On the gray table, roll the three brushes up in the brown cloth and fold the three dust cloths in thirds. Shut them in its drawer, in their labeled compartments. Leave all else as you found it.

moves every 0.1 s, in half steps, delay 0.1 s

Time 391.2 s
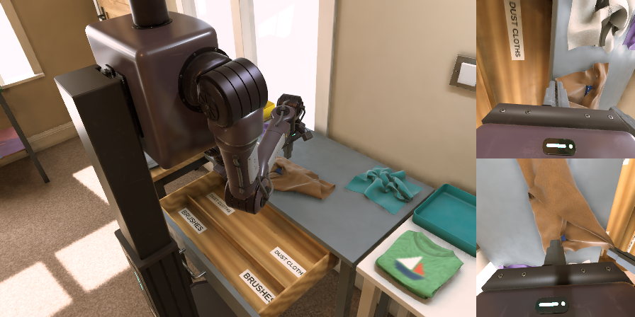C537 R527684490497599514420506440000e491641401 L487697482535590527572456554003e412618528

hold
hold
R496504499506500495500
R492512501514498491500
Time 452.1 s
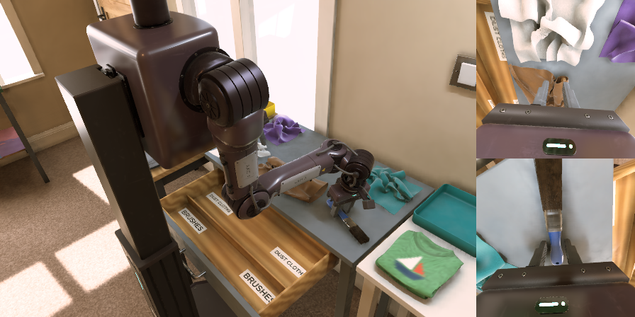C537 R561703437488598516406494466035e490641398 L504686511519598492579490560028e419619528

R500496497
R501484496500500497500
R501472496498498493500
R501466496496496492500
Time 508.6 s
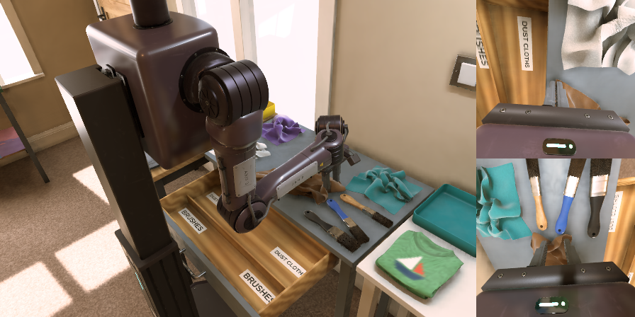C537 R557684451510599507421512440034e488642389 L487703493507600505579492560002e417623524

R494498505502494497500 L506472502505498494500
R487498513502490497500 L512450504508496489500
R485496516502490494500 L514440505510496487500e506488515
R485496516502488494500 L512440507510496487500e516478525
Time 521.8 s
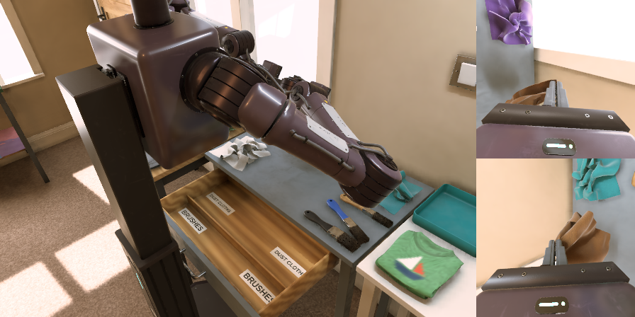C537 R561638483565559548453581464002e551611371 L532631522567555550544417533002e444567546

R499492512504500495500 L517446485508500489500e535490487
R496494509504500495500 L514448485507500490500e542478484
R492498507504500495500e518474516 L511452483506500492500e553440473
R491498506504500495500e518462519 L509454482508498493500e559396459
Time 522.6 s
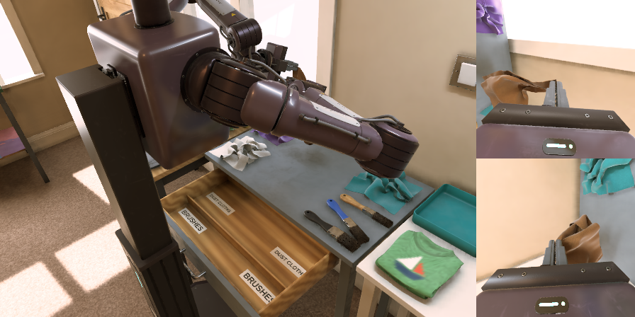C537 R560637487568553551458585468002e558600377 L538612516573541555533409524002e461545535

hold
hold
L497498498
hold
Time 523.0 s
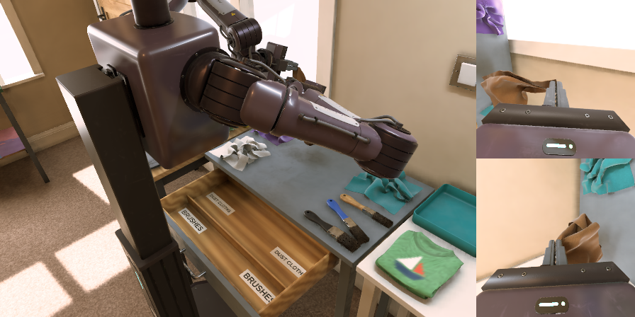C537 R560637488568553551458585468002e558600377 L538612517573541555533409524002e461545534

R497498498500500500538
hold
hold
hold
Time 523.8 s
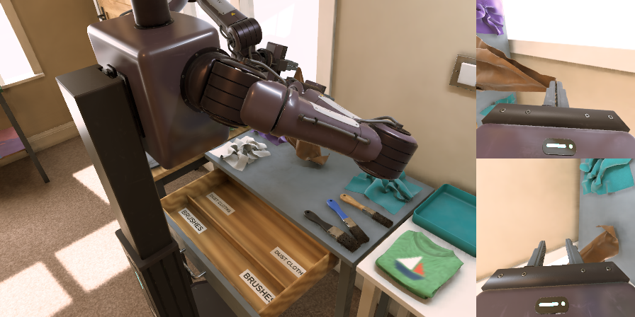C537 R560637488568553551458585468040e558600377 L538612517573541555533409524002e461545534

hold
hold
hold
hold
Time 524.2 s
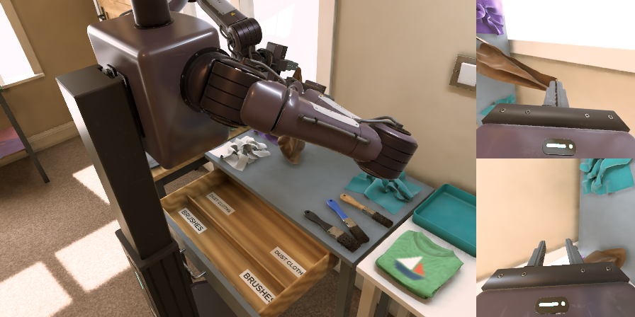C537 R560637488568553551458585468040e558600377 L538612517573541555533409524002e461545534

hold
hold
hold
R497498500
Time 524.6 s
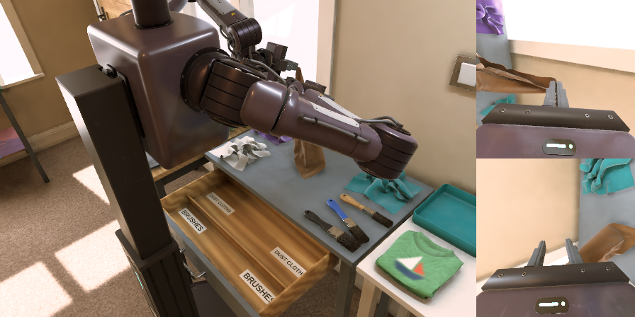C537 R560637488568553551458585468040e558600377 L538612517573541555533409524002e461545534

hold
hold
hold
hold
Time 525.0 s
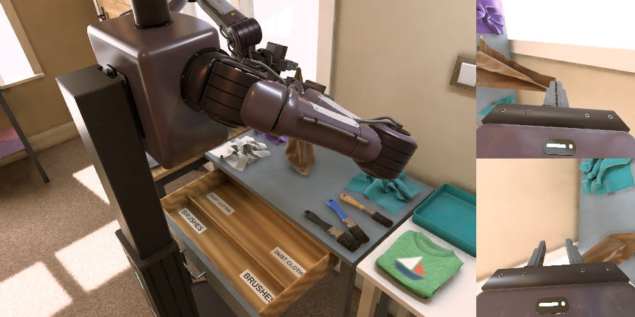C537 R560637488568553551458585468040e558601377 L538612517573541555533409524002e461545534

hold
R496502495
R497516478498500503500
R498530460495500506500
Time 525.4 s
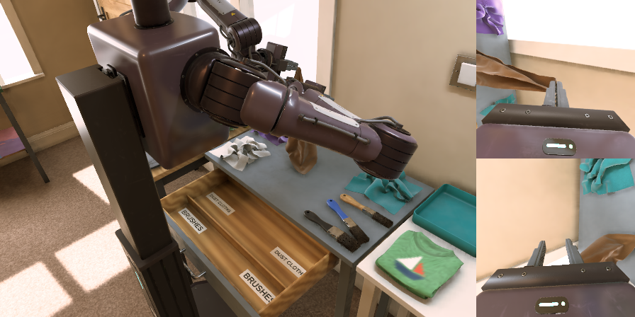C537 R560637487567553551458585468040e558600376 L538612517573541555533409524002e461545534

R496538449495500506500
R496536449495500506500
R498536450495500506500
R496540452494500508500
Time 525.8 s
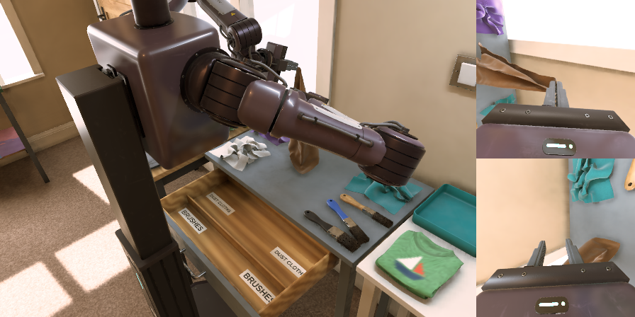C537 R560644478565558549454581465040e558598369 L538612516573541555533409524002e461545534

R488544456494500508500
R479550461494500508500
R477552465494500508500
R477554465494500508500
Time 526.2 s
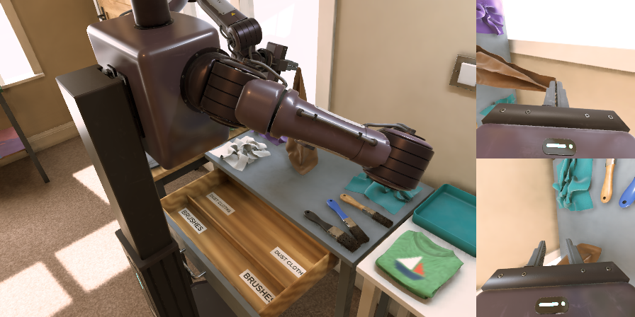C537 R557654468561564547449577462040e558595363 L538612516573541555533409524002e461545534

R477552465494500508500
R478548466494500508500 L497498498
R484530478
R493510492499500502500
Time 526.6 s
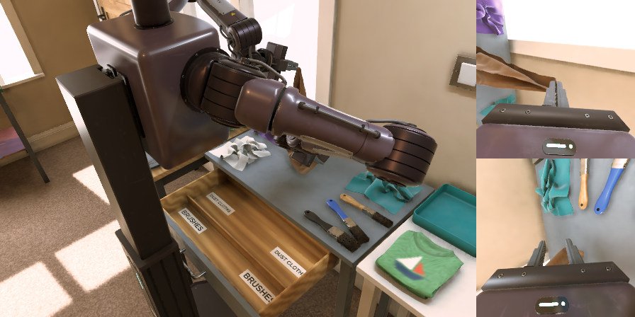C537 R553666460557570543444571458040e558592362 L538612516573541555533409524002e461545534

hold
hold
hold
hold
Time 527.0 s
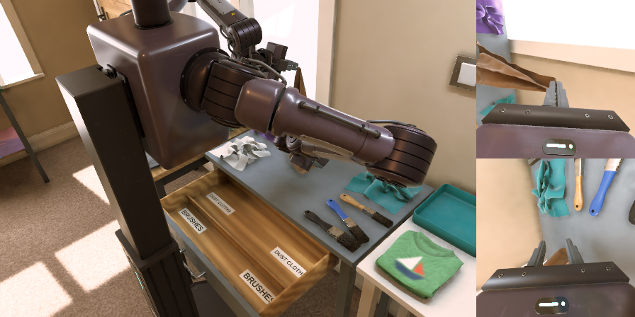C537 R553667460556570543444571458040e558593362 L538612516573541555533409524002e461545534

hold
hold
hold
hold
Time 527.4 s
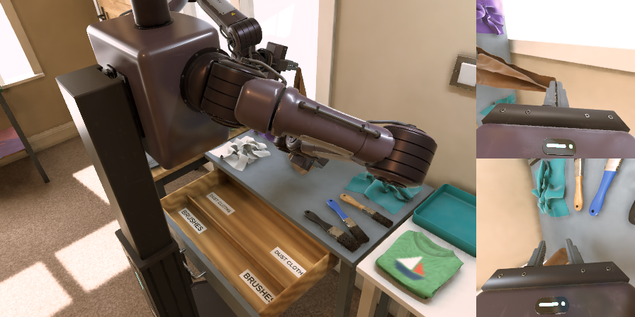C537 R553667460556570543444571458040e558593362 L538612516573541555533409524002e461545534

hold
hold
hold
hold
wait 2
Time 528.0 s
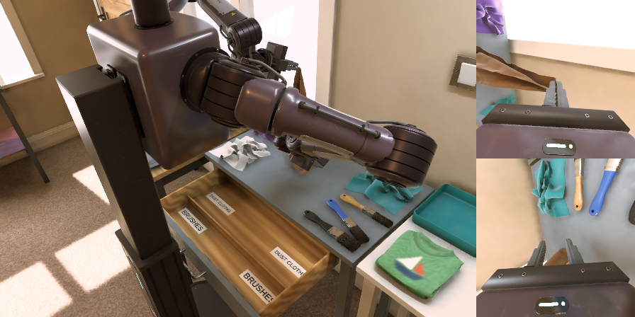C537 R553667460556570543444571458040e558593362 L538612516573541555533409524002e461545534

hold
hold
hold
hold
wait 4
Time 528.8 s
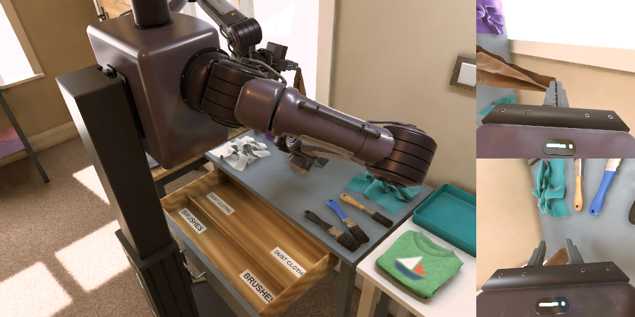C537 R553667460556570543444571458040e558593362 L538612516573541555533409524002e461545534

hold
hold
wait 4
R490498507509510504496 L501496496e504494495
R482498517518518509500 L506494492e508486489
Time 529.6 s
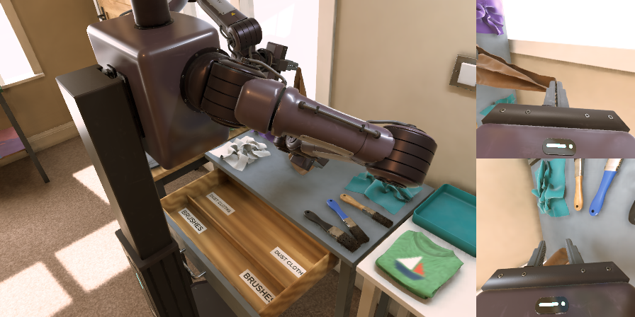C537 R553667460557570543443571459040e558593362 L538612516573541555533409524002e461545534

R480498520521522511500e507506533 L509492492e511482486
R483496519524524511500e508504536 L509492492500500497500e510482487
R481494521524522511500e505506536 L509492492e508482486
R478496519521522511500e505506536 L509492492e508482486
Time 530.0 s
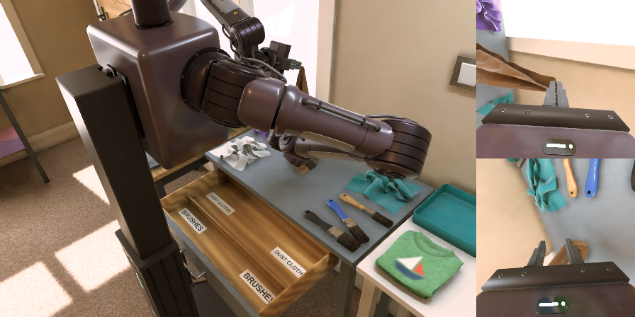C537 R549666465558568545432571482040e560594368 L541611515573540555532409524002e463541531

R480494520523522510505e504504541 L509492492e509482484
R480496520524522511505e503506542 L509492492e507484485
R480496520524522511500e501506541 L507492490e508482486
R480494520521522511500e500506543 L507492490e507484485
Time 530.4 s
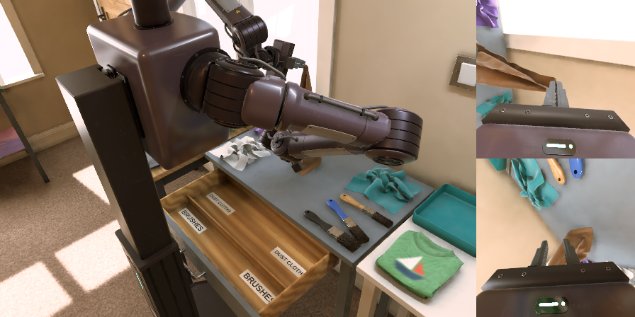C537 R545665470561564547424564510031e561594381 L544609513573540555532408524002e466536526

R480496520521522511500e497506543 L509492492e507484485
R483496519524522511500 L509494492e508484483
R483498525524522511500 L509494492e508486483
R483500529523520513500 L510494490e508488483
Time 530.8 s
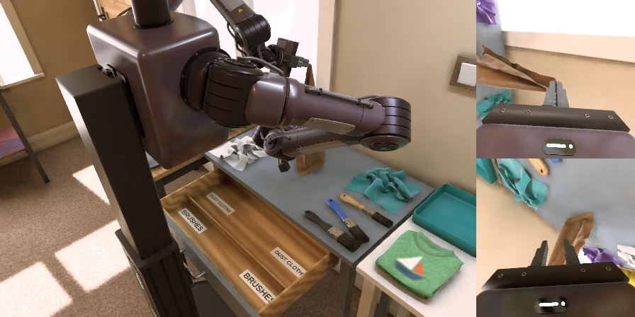C537 R542664474563561548422555531031e561593389 L546608512573540555532408524002e467533523

R483500532525520514500 L510494490e509486482
R486500532525520514500 L510494490e509486482
R486500532525518514500 L510494490e509488482
R486502532526518512500 L510494490e507488480
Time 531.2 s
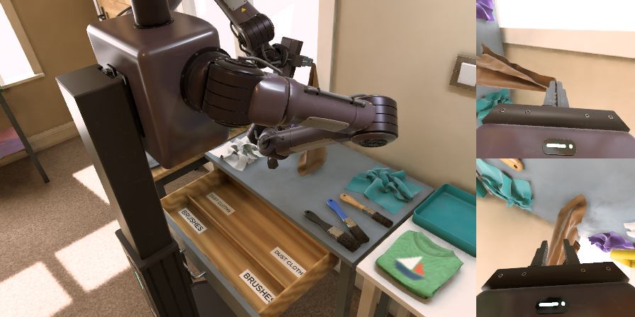C537 R539665483564559550424537554031e558598399 L550607510573540555532408524002e470529518

R484502533526520512500 L511494489e509488479
R484500533525520514500 L510494490e507490480
R486500532523520513500 L510496490e508496486
R487500530523520513500 L511496489
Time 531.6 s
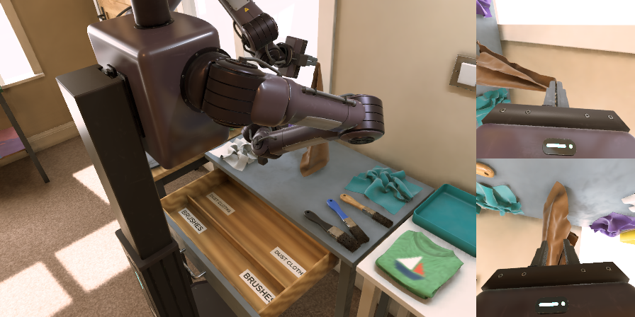C537 R537666489566556550430520568031e555600405 L552606508573540555532408524002e471527514

R486500532525518514500 L511494489
R487500530524516511500 L510494490
R489500517515510507500
hold
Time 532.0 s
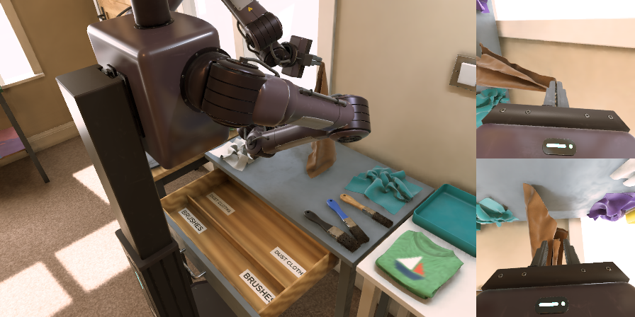C537 R534666496568553551439501579031e550603413 L555605506573540555532408524002e473527512

hold
R497498498500500500500
hold
hold
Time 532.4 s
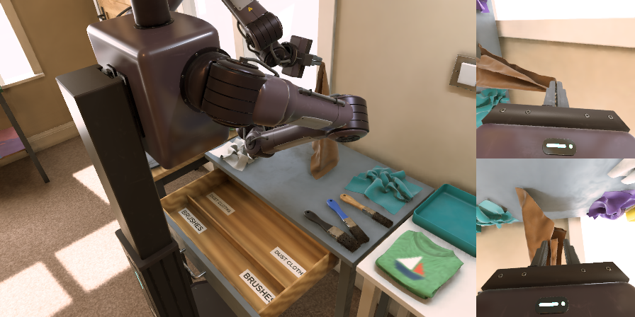C537 R534666496568553551440500580031e550604413 L555605506573540555532408524002e473527512

hold
L496498499
hold
hold
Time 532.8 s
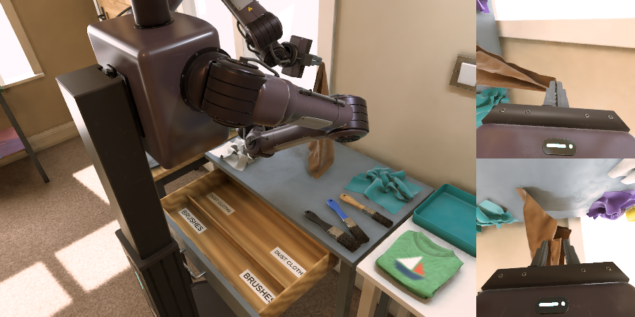C537 R534666496567553551439501580031e550604413 L555605506573540555532409524002e473527512

hold
hold
hold
hold
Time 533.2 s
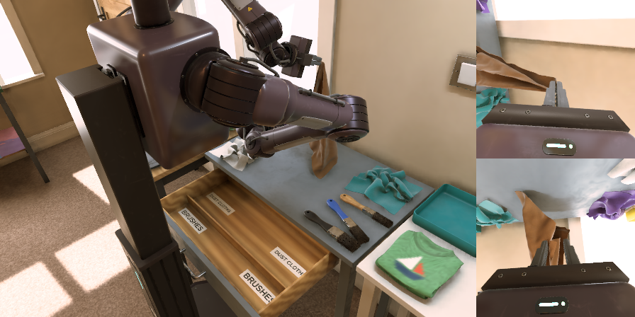C537 R534666496567553551439501580031e550604413 L555605506573540555532408524002e473527512

hold
hold
hold
hold
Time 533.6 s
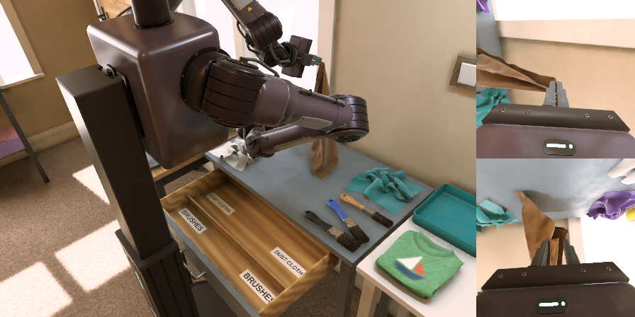C537 R534666496568553551439501580031e550604413 L555605506573540555532408524002e473527512

hold
hold
hold
hold
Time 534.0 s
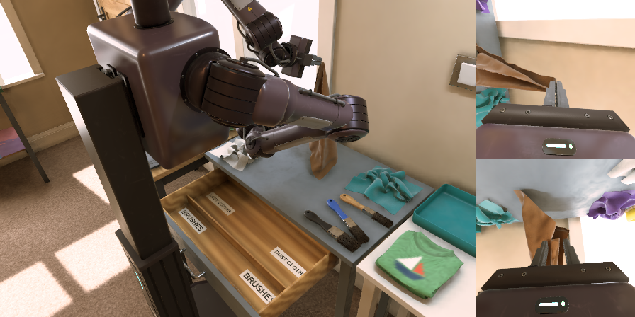C537 R534666496568553551439501580031e550604413 L555605506573540555532408524002e473527512

hold
hold
hold
hold
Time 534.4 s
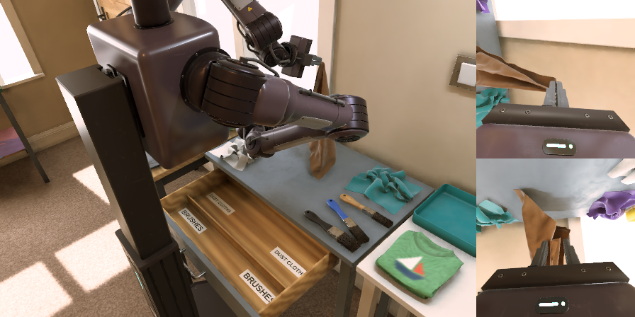C537 R534666496567553551439501580031e550604413 L555605506573540555532408524002e473527512

hold
hold
R509496504501500498505
R520496510
R521498511502500497500
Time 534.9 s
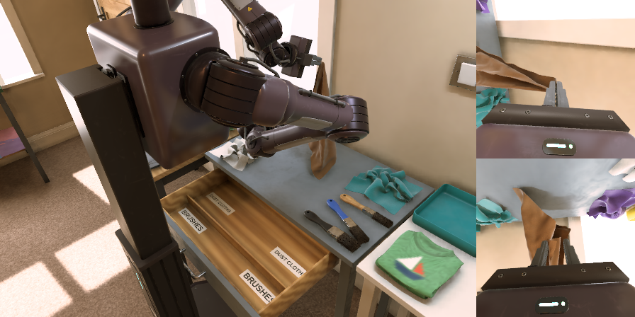C537 R536666497568553551439501580031e550604413 L555605506573540555532408524002e473527512

R521498511
R521496511504500498500
R521496511
R520498513501500498500
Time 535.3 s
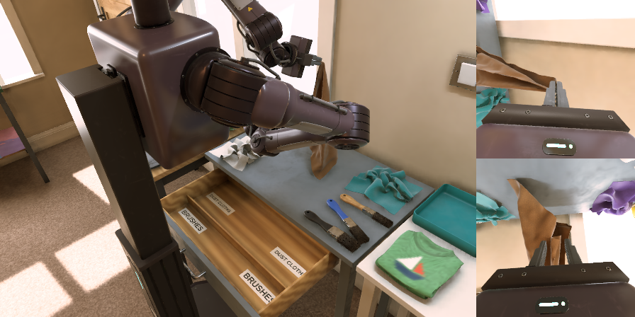C537 R541666500569551552440500580036e550606409 L555605506573540555532408524002e473527512

R517500511
R514500511
R516500509
R517500511
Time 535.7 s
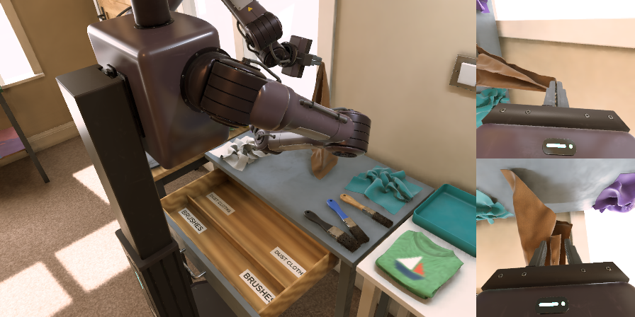C537 R546666503569550552440500580036e549610406 L555605506573540555532408524002e473527512

R514500511
R508500506
hold
hold
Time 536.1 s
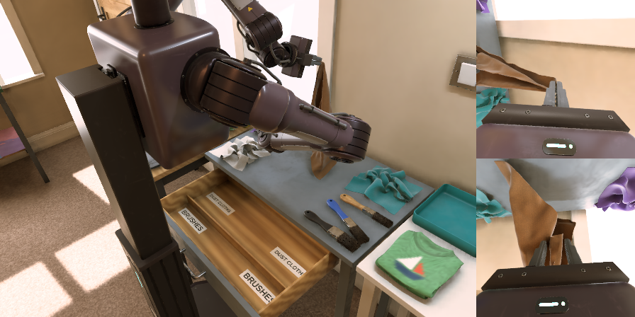C537 R549666505569550552440500580036e549611404 L555605506573540555532408524002e473527512

hold
hold
hold
hold
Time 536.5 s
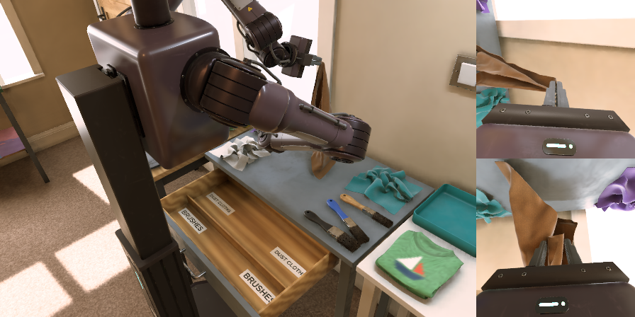C537 R548666505569550552440500580036e549611404 L555605506573540555532408524002e473527512

hold
R497498500501500498495
hold
hold
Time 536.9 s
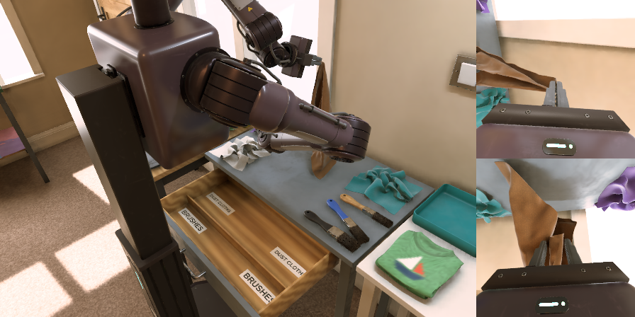C537 R548666505569550553439500580036e549611405 L555605506573540555532408524002e473527512

hold
R497498498500500500495
hold
R498498499500500500495
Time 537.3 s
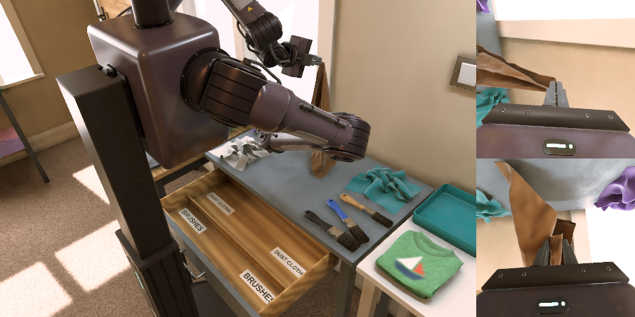C537 R548666505569550552440500580026e549611405 L555605506573540555532408524002e473527512

hold
R498500499500500500495
hold
R497498498500500500495
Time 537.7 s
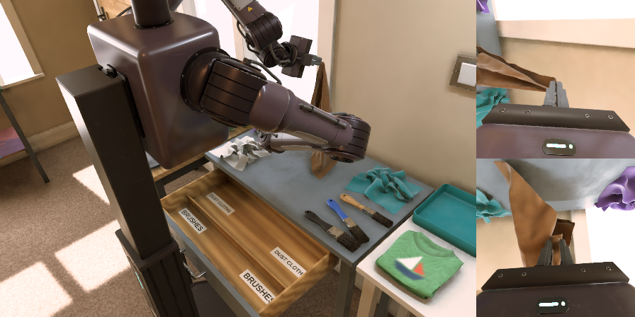C537 R548666505569550552439500580016e549611405 L555605506573540555532408524002e473527512

hold
R497498498500500500497
hold
R498498499500500500497
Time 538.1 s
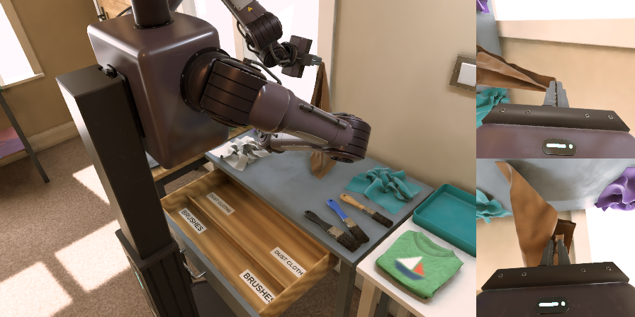C537 R548666505569550552439500580008e549611404 L555605506573540555532408524002e473527512

hold
R497498500500500500497
hold
hold
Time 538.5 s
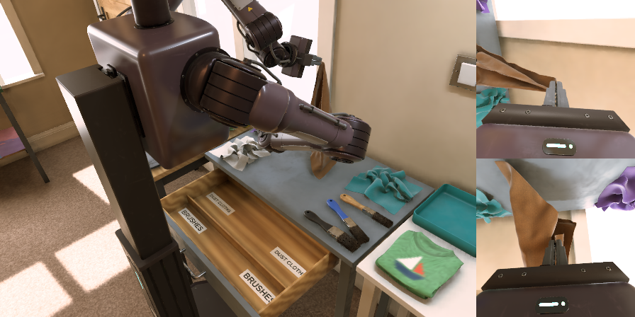C537 R548666505569550552439500580002e549611404 L555605506573540555532408524002e473527512

R497500498500500500505
hold
hold
hold
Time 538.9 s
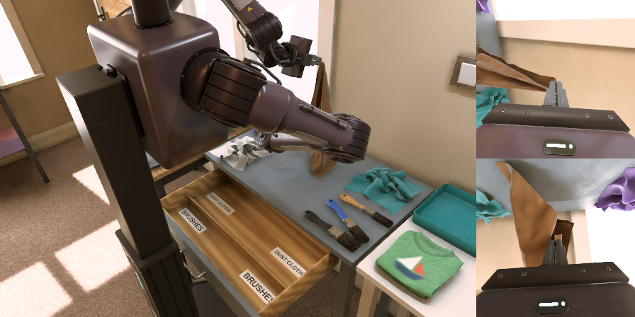C537 R548666505569550552439500580002e548612404 L555605506573540555532408524002e473527512

hold
hold
hold
hold
R497490480494496495500 L491500506
